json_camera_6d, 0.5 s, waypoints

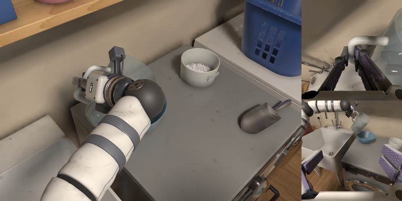R 383 136 388, -86 -14 49, 45 -66 60, 120. L -159 -43 634, -64 -18 74, 75 7 66, 11. Camera 1563, 3 -68 -73
{"right": {"position": [0.383, 0.136, 0.388], "rotation": [-0.240, -0.739, -0.629, 0.450, -0.659, 0.603], "gripper": 0.120}, "left": {"position": [-0.159, -0.043, 0.634], "rotation": [0.169, -0.982, -0.089, 0.746, 0.068, 0.662], "gripper": 0.011}}

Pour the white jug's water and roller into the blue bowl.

{"right": {"position": [0.384, 0.136, 0.388], "rotation": [-0.240, -0.739, -0.629, 0.450, -0.659, 0.603], "gripper": 0.120}, "left": {"position": [-0.221, -0.068, 0.664], "rotation": [0.376, -0.925, 0.057, 0.560, 0.276, 0.781], "gripper": 0.001}}
